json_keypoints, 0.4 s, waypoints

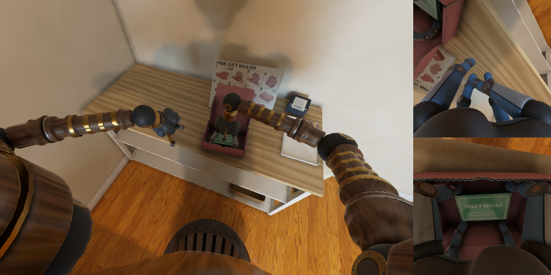R 649 -21 836, 0 1 -100, 78 62 1, 133, tips 0 -73 178, 81 1 179, 1 80 179, -74 0 179. L 616 248 946, 55 -14 -83, -80 19 -56, 0, tips 0 -28 160, 32 -5 189, -1 -36 190, -25 -4 188. Base. Head 8 55. Camera 107 11 1608, 57 8 -82, 14 -99 0
{"right": {"points": [648.7, -23.0, 955.8, 588.8, -69.1, 835.1, 708.9, 26.4, 836.6], "thumb": [0.0, -72.8, 178.4], "index": [80.7, 0.9, 179.0], "middle": [1.2, 80.2, 178.5], "ring": [-74.2, 0.0, 178.8]}, "left": {"points": [551.0, 264.3, 1045.5, 608.4, 250.0, 940.6, 624.4, 246.2, 951.9], "thumb": [0.0, -27.8, 160.3], "index": [31.8, -4.9, 189.2], "middle": [-1.3, -36.0, 190.1], "ring": [-24.7, -3.9, 188.4]}, "base": [0.0, 0.0, 0.000], "head": [0.140, 0.959]}

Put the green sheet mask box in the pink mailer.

{"right": {"points": [648.9, -21.6, 956.5, 592.1, -66.7, 836.4, 705.8, 23.8, 836.6], "thumb": [0.0, -70.6, 178.5], "index": [69.5, -0.6, 179.0], "middle": [-0.5, 73.2, 179.7], "ring": [-70.2, 0.0, 178.8]}, "left": {"points": [550.7, 264.6, 1046.3, 608.2, 250.3, 941.5, 624.2, 246.5, 952.7], "thumb": [0.0, -28.8, 159.3], "index": [32.0, -4.9, 189.3], "middle": [-1.3, -34.4, 189.3], "ring": [-32.7, -4.3, 189.8]}, "base": [0.2, 0.2, 0.000], "head": [0.143, 0.959]}
